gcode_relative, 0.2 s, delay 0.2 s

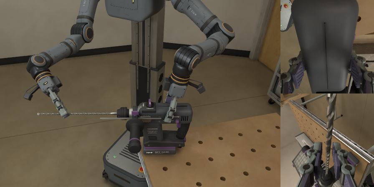R 655 71 194, 29 81 -52, -53 -32 -79, 17. L 457 408 196, 10 -19 -98, 86 51 -1, 64. Camera 1156 708 802, -71 -42 -57, -51 86 0

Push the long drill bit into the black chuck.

T1 G91 G1 X-0.1 Y-1.0 Z0.4 A0.0 B0.0 C0.0 S23.7
T2 G91 G1 X0.0 Y0.1 Z0.0 A0.0 B0.0 C0.0 S53.8
